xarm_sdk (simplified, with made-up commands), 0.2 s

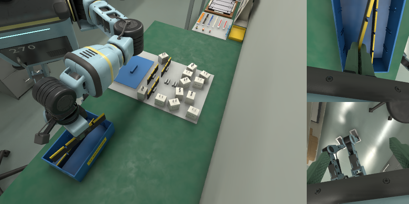R 280 -299 258, 0 0 -100, -26 -97 0, 110. L 583 71 130, 0 0 -100, -90 -43 0, 3. Base. Camera 908 152 682, -51 29 -81, 43 90 5
right.set_servo_cartesian([279.6, -298.7, 257.5, -179.9, -0.2, -14.9])
right.set_gripper_position(850)
left.set_servo_cartesian([582.5, 71.3, 130.0, 179.9, -0.1, -64.7])
left.set_gripper_position(20)
base.move(0.0, 0.0, 0.0)

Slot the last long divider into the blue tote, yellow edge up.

right.set_servo_cartesian([279.7, -298.5, 257.5, -179.9, -0.2, -14.9])
left.set_servo_cartesian([583.9, 72.9, 105.0, 180.4, -0.2, -64.2])
left.set_gripper_position(0)
